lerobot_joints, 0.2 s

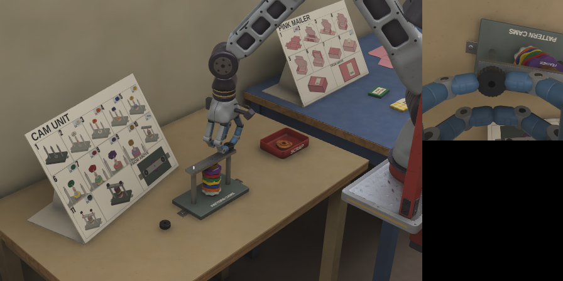R joints -37 30 110 0 40 -65, 705 314 906, 0 0 -100, -21 98 0, 21, tips 18 -19 131, 18 18 131, -18 6 127, -18 -6 127. Torso joints 394. Base. Camera -290 1374 1746, 61 -62 -49, -71 -70 1
{"j1.pos": -37.0, "j2.pos": 30.4, "j3.pos": 109.6, "j4.pos": 0.1, "j5.pos": 40.1, "j6.pos": -65.0, "grip.pos": 17, "thumb_x.pos": 17.6, "thumb_y.pos": -19.0, "thumb_z.pos": 130.7, "index_x.pos": 18.4, "index_y.pos": 18.2, "index_z.pos": 131.1, "middle_x.pos": -18.4, "middle_y.pos": 6.3, "middle_z.pos": 127.2, "ring_x.pos": -18.4, "ring_y.pos": -6.1, "ring_z.pos": 127.4, "t1.pos": 393.9, "forward.pos": 0.0, "left.pos": 0.0, "turn_left.pos": 0.0}

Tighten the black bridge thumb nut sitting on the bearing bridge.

{"j1.pos": -36.1, "j2.pos": 29.9, "j3.pos": 110.7, "j4.pos": 0.1, "j5.pos": 39.4, "j6.pos": -34.4, "grip.pos": 5, "thumb_x.pos": 18.0, "thumb_y.pos": -7.9, "thumb_z.pos": 125.0, "index_x.pos": 18.4, "index_y.pos": -1.1, "index_z.pos": 121.4, "middle_x.pos": -18.4, "middle_y.pos": -1.4, "middle_z.pos": 122.9, "ring_x.pos": -18.4, "ring_y.pos": 1.6, "ring_z.pos": 123.0, "t1.pos": 393.9, "forward.pos": 0.0, "left.pos": 0.0, "turn_left.pos": 0.0}
